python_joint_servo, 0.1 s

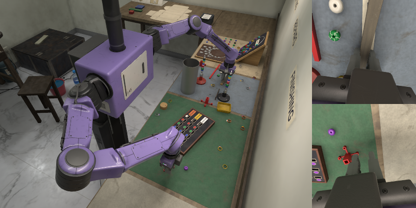R joints 102 57 61 124 -72 -83 90, 401 -198 111, 0 0 -100, 1 -100 0, 21. L joints 104 69 28 61 -39 -61 76, 433 643 13, 0 0 -100, 99 -12 0, 19. Torso joints 798. Base. Camera 563 -606 930, -34 62 -70, 88 47 -1
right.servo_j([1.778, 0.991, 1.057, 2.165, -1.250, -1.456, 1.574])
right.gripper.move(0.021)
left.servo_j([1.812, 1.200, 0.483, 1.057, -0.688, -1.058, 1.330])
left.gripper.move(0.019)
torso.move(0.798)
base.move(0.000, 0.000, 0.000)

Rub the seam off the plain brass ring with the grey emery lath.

right.servo_j([1.747, 0.870, 1.086, 2.051, -1.221, -1.434, 1.507])
left.servo_j([1.929, 1.242, 0.453, 1.108, -0.743, -1.123, 1.386])
left.gripper.move(0.000)
